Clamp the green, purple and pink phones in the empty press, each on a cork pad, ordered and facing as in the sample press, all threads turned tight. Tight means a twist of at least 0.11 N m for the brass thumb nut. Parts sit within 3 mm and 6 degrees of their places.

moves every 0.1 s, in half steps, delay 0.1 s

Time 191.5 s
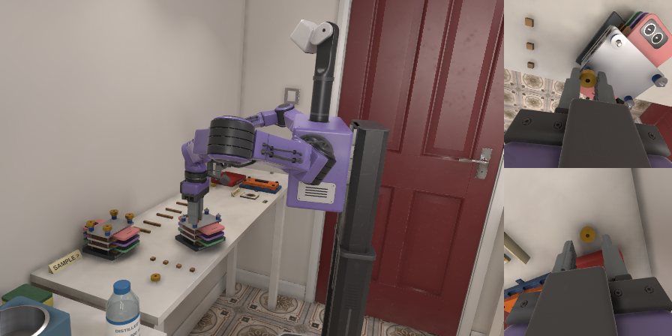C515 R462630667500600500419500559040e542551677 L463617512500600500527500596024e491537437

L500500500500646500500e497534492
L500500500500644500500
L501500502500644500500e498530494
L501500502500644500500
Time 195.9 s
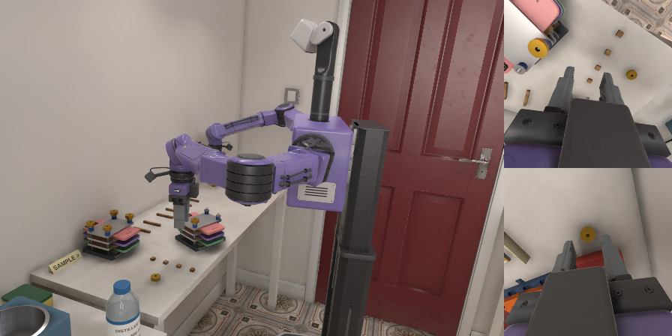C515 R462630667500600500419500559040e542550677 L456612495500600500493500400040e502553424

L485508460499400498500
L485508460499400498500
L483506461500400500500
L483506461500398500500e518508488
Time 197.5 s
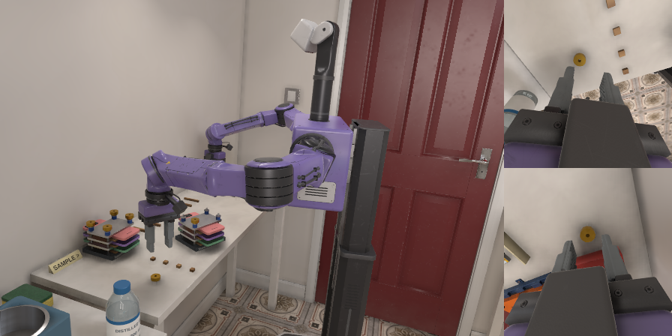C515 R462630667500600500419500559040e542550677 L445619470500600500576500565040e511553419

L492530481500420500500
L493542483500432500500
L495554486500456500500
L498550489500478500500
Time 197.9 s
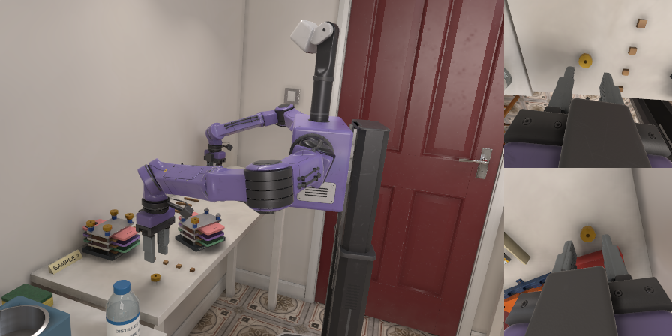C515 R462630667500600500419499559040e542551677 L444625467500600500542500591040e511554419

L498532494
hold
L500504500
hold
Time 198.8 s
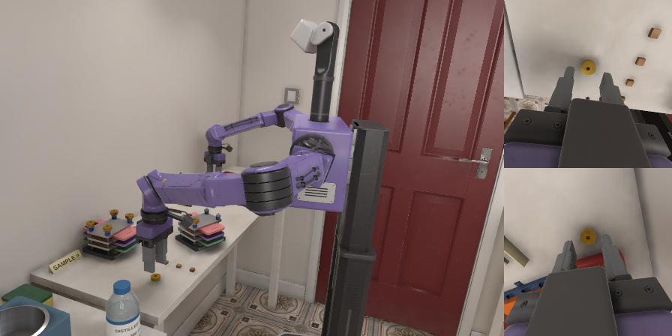C515 R462632667500600500419500559040e542551676 L444631466500600500536500593040e511555419

R500536500
R499526498
R500514500
R500508500
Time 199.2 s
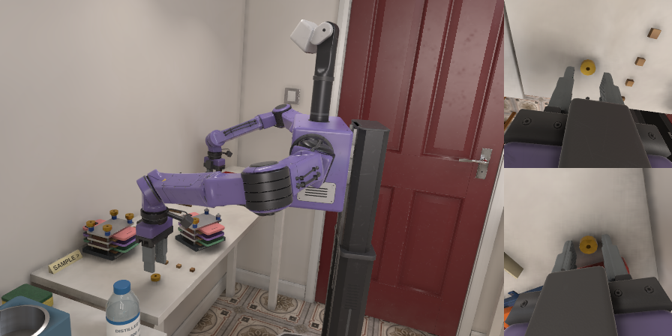C515 R462638667500600500419500559040e540552676 L444631466500600500537500593040e511555419

hold
hold
hold
R500498500500500500480
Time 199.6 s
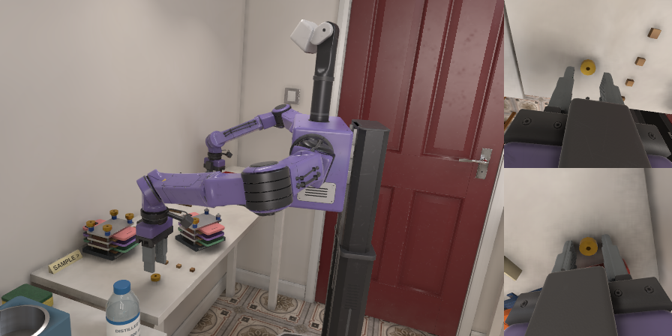C515 R462639667500600500419500559040e539552676 L444630466500600500537500593040e511555419

hold
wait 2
R500496500500500500494
R500476500
R501454494
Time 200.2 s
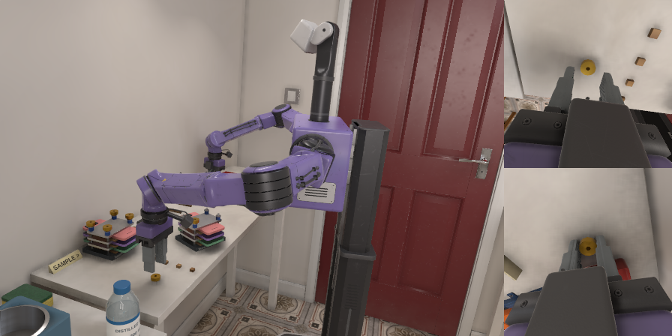C515 R462639667500600500419500559025e539552676 L444631466500600500537500593040e511555419

R502432474500490500500
R503424452499474498500
R504436425499450498500
R505456405499428498500
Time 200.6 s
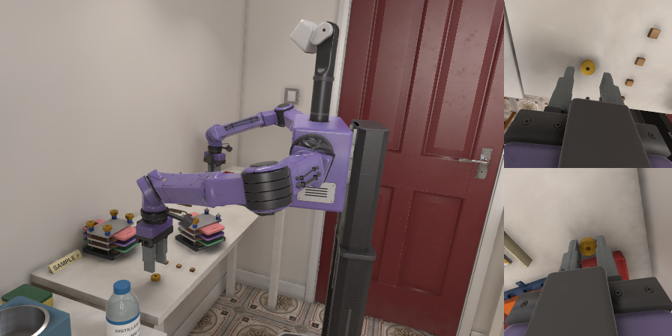C515 R462630663499600500416499555025e542550676 L444630466500600500537500593040e511555419

R505474395500414500500e481490494
R506484392500406500500e476494493
R506488392500404500500
R506486392500404500500
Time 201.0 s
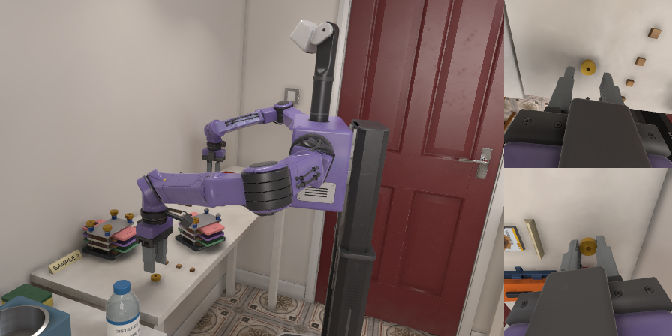C515 R463624647500600500401500512025e539548676 L444631466500600500537500593040e511555419

R506486392500404500500
R506486392499404498500
R507486393499404498500e451490478
R509486392497404499500
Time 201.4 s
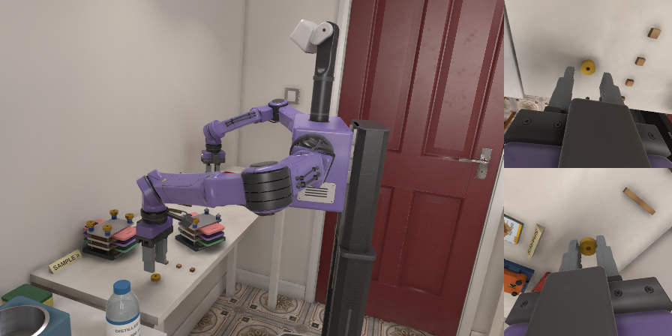C515 R464622629500600501410500457025e532545673 L444630466500600500537500593040e511555419

R507488393498404501500
R506488392498404501500
R506486392500404500500e440492461
R508486391500402500500e440494459
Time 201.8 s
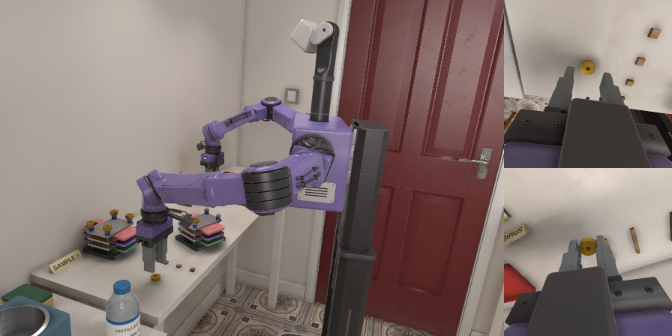C515 R465620611500600500447500415025e523543668 L444630466500600500537500593040e511555419

R509486392499402498500e438498452
R507486393497404499500e438502448
R507486393497404499500e439506447
R506486392498404501500
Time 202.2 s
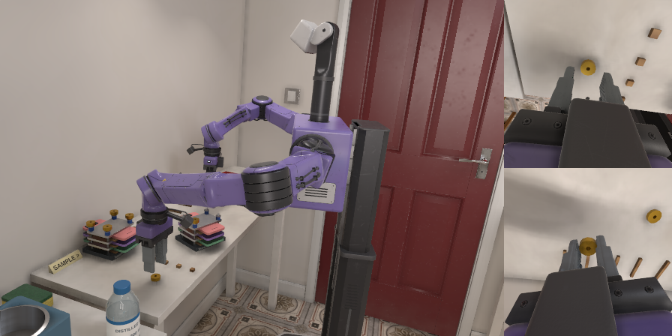C515 R466617592500600501502501400025e512542660 L444631466500600500537500593040e511555419

R506488392500404500500
R506488392500404500500
R506486392500404500500e446516428
R506486389498406501500
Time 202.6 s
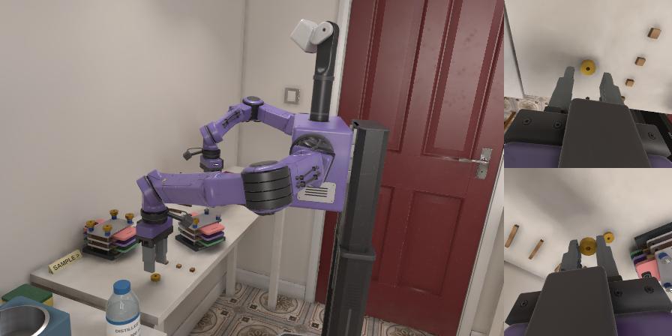C515 R467615574500600501555500417025e501543648 L444631466500600500537500593040e511555419

R508484381497416499500
R508484373497432499500
R507484386498458501500e463504407
R508488409498480501500
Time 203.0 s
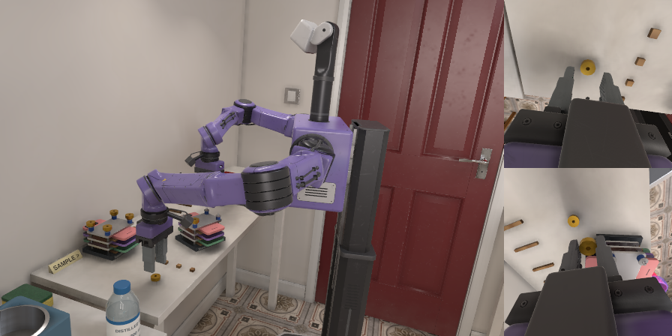C515 R468613557500600500586500450025e493545633 L444630466500600500537500593040e511555419

R504494446
hold
hold
R500498500500500500500
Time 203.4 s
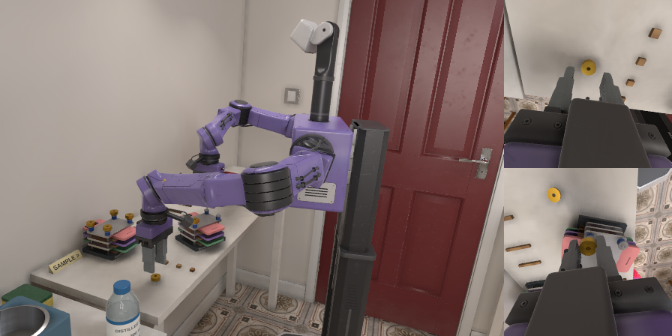C515 R469611542500600500592500462025e489545623 L444631466500600500537500593040e511555419

hold
hold
hold
hold
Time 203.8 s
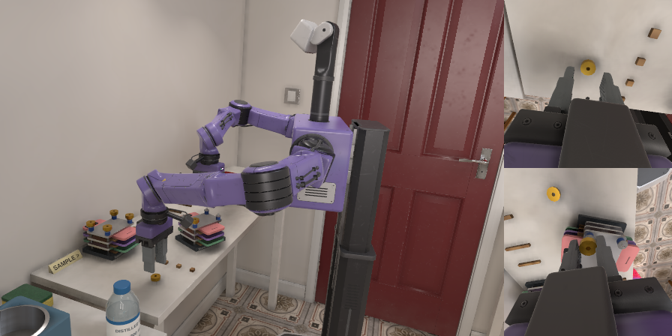C515 R469611542500600500592500462025e489545623 L444631466500600500537500593040e511555419

R497508492
R494516485
R494522485
R496522491
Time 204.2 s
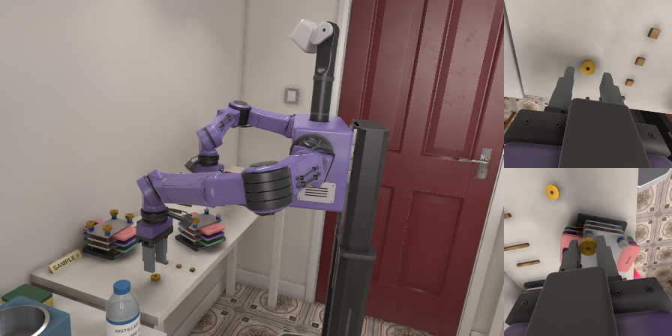C515 R469613541500600500592500462025e489546622 L444630466500600500537500593040e511555419

R498522497
R500522500
hold
hold
